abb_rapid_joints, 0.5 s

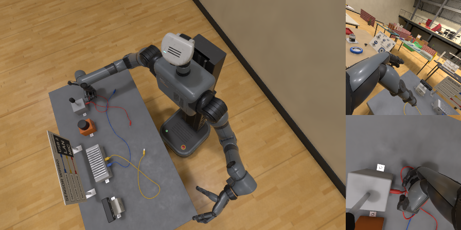R joints 1 45 11 80 58 -85 119, 483 -544 45, 54 58 -61, -43 -43 -79, 12, tips 17 26 108, 26 66 109, 6 44 75, -13 40 67. L joints -9 23 56 138 74 -83 53, 415 450 400, 56 -70 -44, -78 -62 -2, 96, tips 17 13 122, 29 -106 123, 6 -107 125, -18 -107 121. Torso joints 709. Base. Camera 420 349 1287, -23 -28 -93, -72 70 -4
T_ROB_R: MoveAbsJ [0.6,45.5,11.5,80.0,58.3,-85.0,118.7], vmax, fine, tool0;
T_ROB_R: g_MoveTo 12.3;
T_ROB_R: Set_thumb [17.1,26.3,107.8];
T_ROB_R: Set_index [25.7,66.2,108.7];
T_ROB_R: Set_middle [5.6,43.9,75.1];
T_ROB_R: Set_ring [-13.1,40.2,66.5];
T_ROB_L: MoveAbsJ [-8.9,23.1,56.4,137.6,73.9,-82.9,52.7], vmax, fine, tool0;
T_ROB_L: g_MoveTo 96.0;
T_ROB_L: Set_thumb [16.8,12.6,122.0];
T_ROB_L: Set_index [29.1,-106.0,123.5];
T_ROB_L: Set_middle [5.6,-106.9,124.6];
T_ROB_L: Set_ring [-18.0,-107.0,121.0];
Set_torso [709.3];
Set_base [0.0,0.0,0.0];

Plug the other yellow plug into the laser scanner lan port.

T_ROB_R: MoveAbsJ [-10.9,46.7,18.8,94.6,61.8,-89.2,122.3], vmax, fine, tool0;
T_ROB_R: g_MoveTo 11.6;
T_ROB_R: Set_thumb [17.0,26.5,107.6];
T_ROB_R: Set_index [25.7,65.2,108.7];
T_ROB_R: Set_middle [5.6,43.8,74.6];
T_ROB_R: Set_ring [-13.3,40.1,66.2];
T_ROB_L: MoveAbsJ [-8.8,23.4,56.4,137.6,73.9,-83.0,53.0], vmax, fine, tool0;
Set_torso [707.9];
